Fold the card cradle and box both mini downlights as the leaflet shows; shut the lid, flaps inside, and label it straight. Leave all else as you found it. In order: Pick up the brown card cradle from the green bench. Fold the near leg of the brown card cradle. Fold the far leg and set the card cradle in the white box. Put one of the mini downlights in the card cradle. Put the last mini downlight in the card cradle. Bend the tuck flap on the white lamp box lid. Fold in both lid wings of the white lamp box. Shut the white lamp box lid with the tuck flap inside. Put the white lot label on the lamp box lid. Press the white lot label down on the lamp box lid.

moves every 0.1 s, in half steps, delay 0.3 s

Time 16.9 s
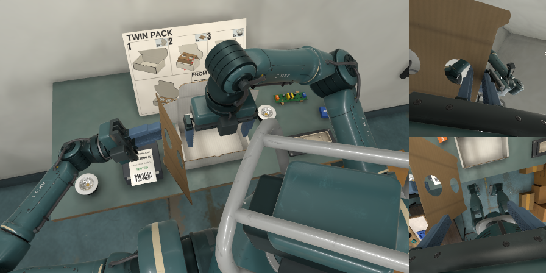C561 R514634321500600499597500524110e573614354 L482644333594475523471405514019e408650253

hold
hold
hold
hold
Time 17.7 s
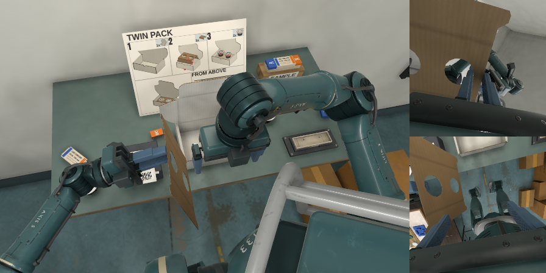C561 R518634309500600500597500524110e578614339 L485645321594475523471405514019e412650237

R514556539482508548460e629546542
R521570551478508561464
R521570548477508562500
R518570546477508562500e635652507
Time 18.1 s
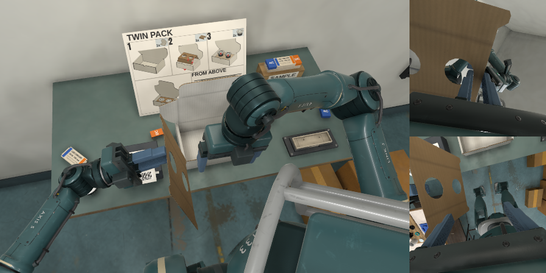C561 R519640313483598494596518521089e591619344 L485645321594474523471405514019e412650237

R518566548478508561500e632654478 L503502503
R520564550478508561500 L530514521
R520562550478508561500 L555530541
R523562550478510561500 L568538550
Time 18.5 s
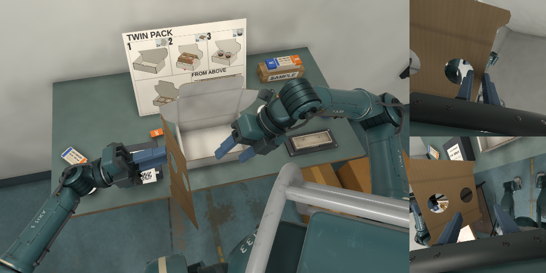C561 R523655323441578481578561508062e620649345 L486645321594475523471405514019e412651237

R520560550478510558500 L567538548
R496554534484508545500 L562534544500498500500
R468542515490506529500 L551530539
R463528502494504516500 L536524529
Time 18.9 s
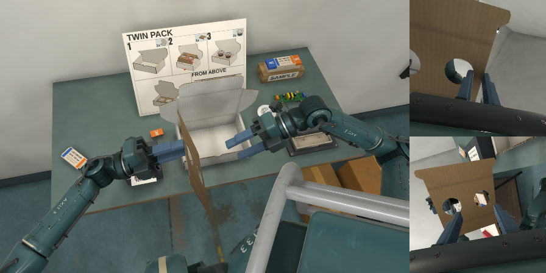C561 R527666333415547476549587494062e638669333 L497651329594474522471405514019e413658247

R477518501496502510500 L522514517
R490508499 L512506508500500500500
L503500503
hold
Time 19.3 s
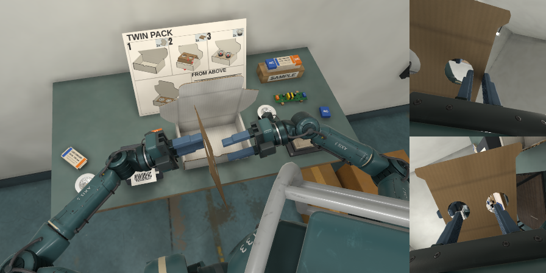C561 R522674336406526477530594486062e640684324 L507657337594474523471405514019e417667260

hold
hold
hold
R484506491
R469510481497500500500
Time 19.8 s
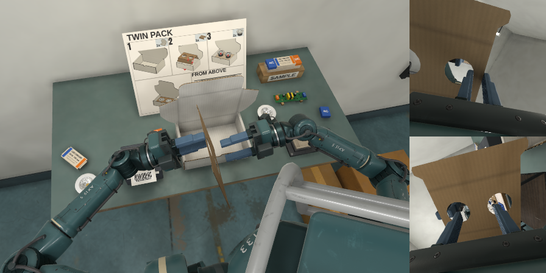C561 R521675336406526477529595486062e639684324 L507657337594474523471405514019e418667260

R462510480
R465510485
R468510491
R471508493500500500460
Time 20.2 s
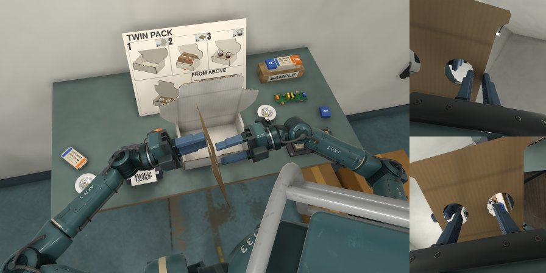C561 R517676334406525476529594485062e637685324 L507657337594474523471405514019e418667260

R483504495500500500460
R494502498500500500460
R500500500500500500460
R501502499500500500490
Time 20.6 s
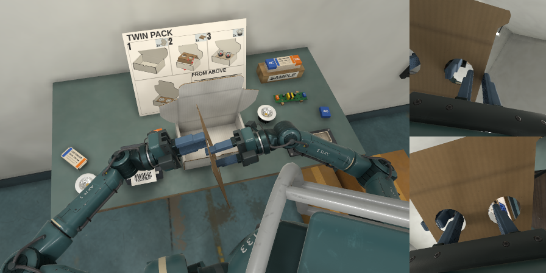C561 R510678332406525476529594484049e631687326 L507657337594474523471405514019e418667260

R500502500500500500490
R500502500500500500490 L500498500500500500515
hold
L500500500
hold
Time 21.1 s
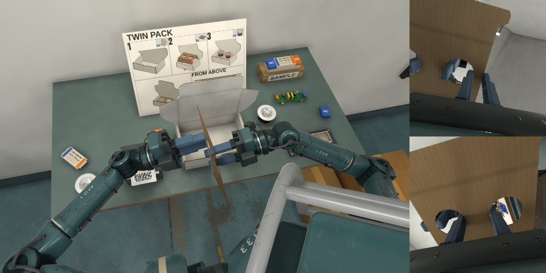C561 R510678332406525477529594484044e631688326 L507657337594475523471405514022e417667260

L494502498500500500526
L468510488501500501500
R501500499501500496500 L439516473503498505500
R501504499508496473500 L430512443509498516500
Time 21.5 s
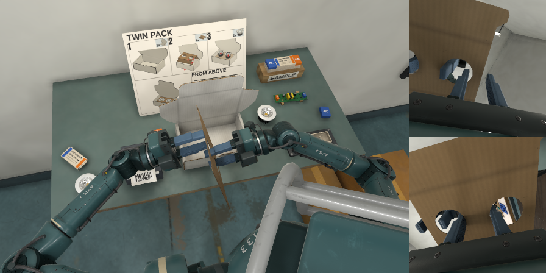C561 R510678332406525477529594484043e631688326 L507657337594475523471405514042e417667260

R501510501520490448500 L435506416514498529500
R506514505524488433500 L444502400515498535500
R507514507526490432500 L457506398516498533500
R512512508526492432500 L491516399511500523500
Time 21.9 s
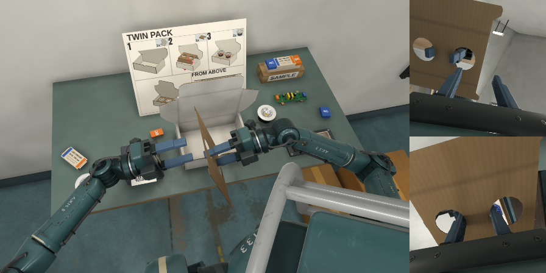C561 R511678332411538476541590489043e630685329 L495659329595481523479403510060e414662250

R513510509527490430500 L521524404506500514500
R513508509526490432500 L525518439
R513504509524490433500 L510508477
R512502511523492438500
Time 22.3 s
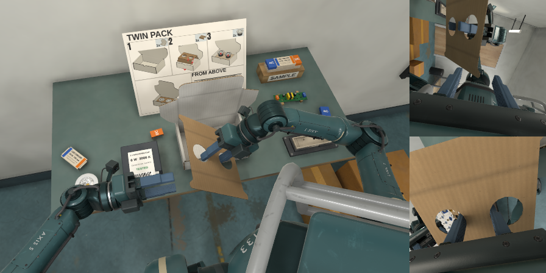C561 R513682333447583483583555510043e612661345 L491662305597500525500400500060e414640224

R510500509520492448500
R509500505515494462500e445448496 Le500502503
R506500502508496475500e469458496
hold
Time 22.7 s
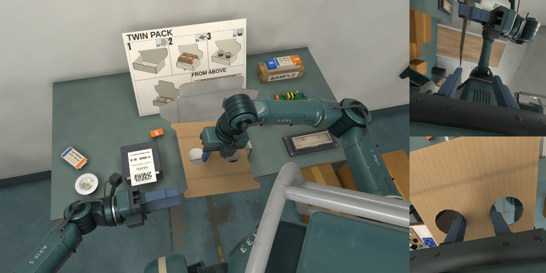C561 R515682335485599494596516521043e597648348 L492664302597500525500400500060e414639222

hold
R500498500500500500500
hold
hold
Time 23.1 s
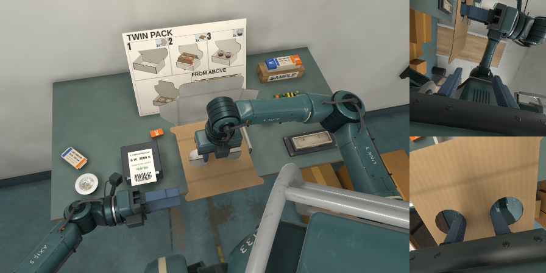C561 R516682335500600500597500524043e589640347 L492664302597500524500400500060e414639223

hold
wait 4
L540502522
L577506539500502500500
L583520536
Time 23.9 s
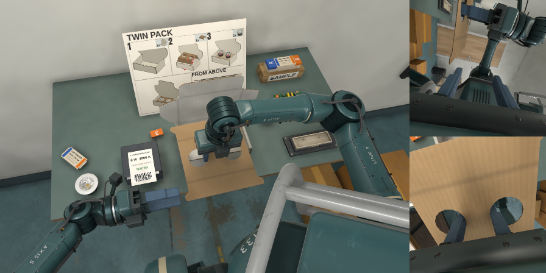C561 R516682335500600500597500524043e589640347 L492664302597500524500400500060e414639223

L559538523e496554555
L532556515e501540541
L508566521e503536532
L492556539500498500500e505536534
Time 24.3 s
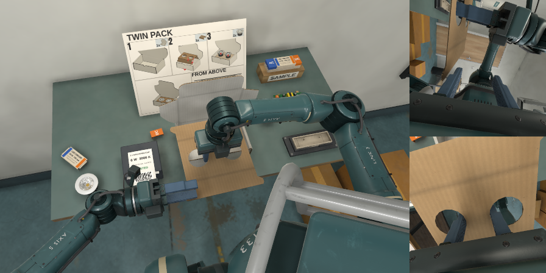C561 R516682335500600500597500524043e589640347 L504665308597500523500400500060e413650233

L486534557
L484514569
L484504566500500500460
R499500492 L489500546501500501460
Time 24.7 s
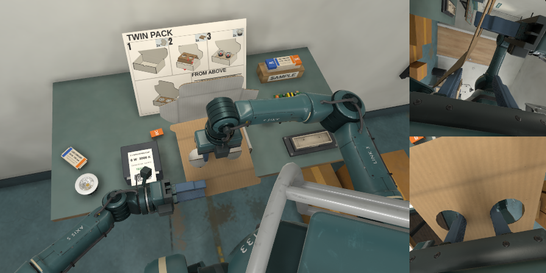C561 R516682335500600501597499523043e589640347 L507678314597500523500400500059e413659243

L497498519501500501460
L500498503501500501463
hold
hold
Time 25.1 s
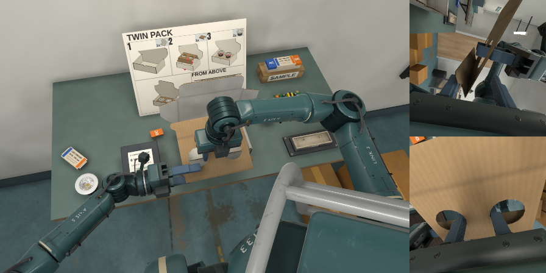C561 R516682335500600500597500523043e589640347 L504679325597500523500400500045e414663249

L500496500
hold
L501496501500500500508
hold
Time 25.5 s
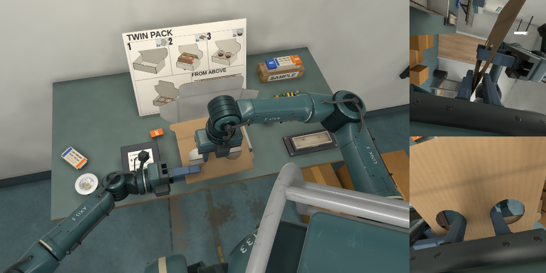C561 R515681335499600499597502524044e589640347 L504680325597500523500400500015e414663249

hold
hold
hold
L500500500500500500500
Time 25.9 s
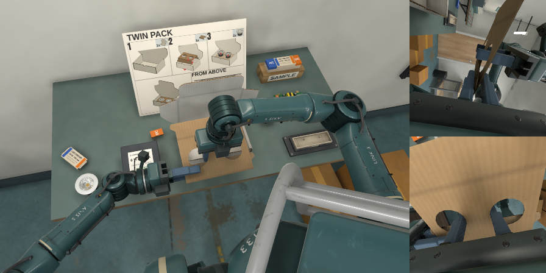C561 R515681335499600499597502524044e589640347 L504679325597500523500400500014e414663249

L494500498
L465500491
L433500486500500500538
L417492491
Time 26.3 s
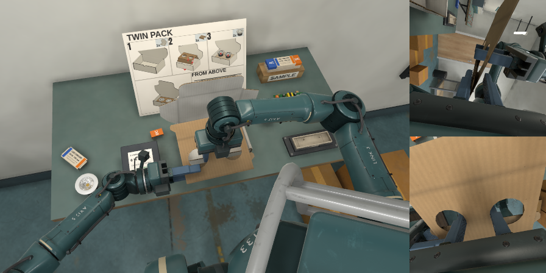C561 R516682335500600499597501524043e589640347 L504679325597500523500400500022e414663249

L422478506
L444450539
L469430568
L483428592499500501500
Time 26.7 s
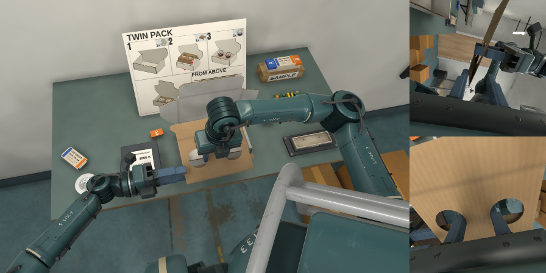C561 R515682335500600500597500524044e589640347 L491677323597500524500400500045e413657242

L492444602e512510586
L502466612e523516603
L519492611e532518603
L546506584
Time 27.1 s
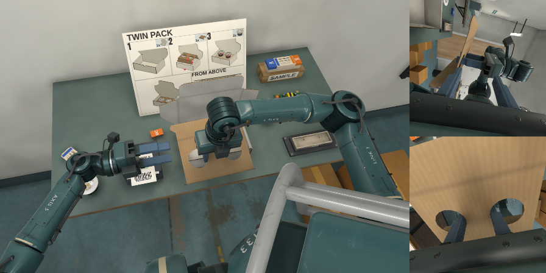C561 R516682335500600500597500524043e589640347 L484664338597500523500400500060e414659255

L567516551
L555538522
L530562505
L514572491
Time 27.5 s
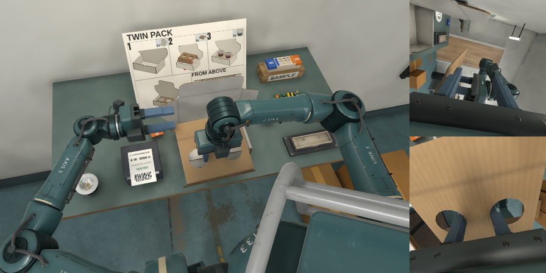C561 R516682335500600500597500524043e589640347 L488661357597500523500400500060e419661271

L510570477
L510550458
L512528444
L515510435
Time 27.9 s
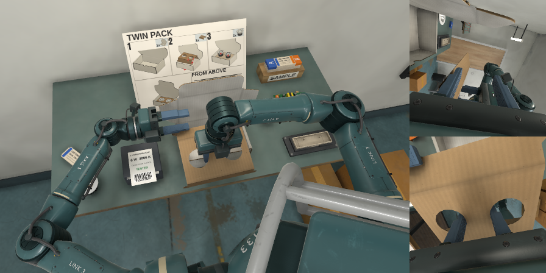C561 R516682335501600499597499524044e588640347 L496673358597500524500400500060e422668273

L515504438500500500460
L509500460500502500460
L503498484500502500460
L501498499500500500460
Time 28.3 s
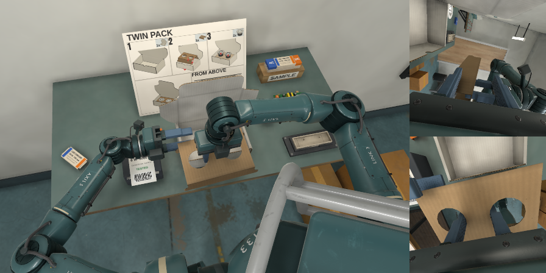C561 R516682335500600499597500525043e589640347 L498679349597500524500400500060e420669266

L500498500500500500463
hold
hold
L501498501
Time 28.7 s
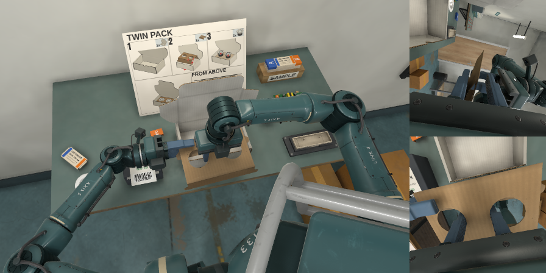C561 R516682335500600500597501524043e589640347 L500679344597500524500400500028e418669262

hold
hold
L500500500499500501517
hold
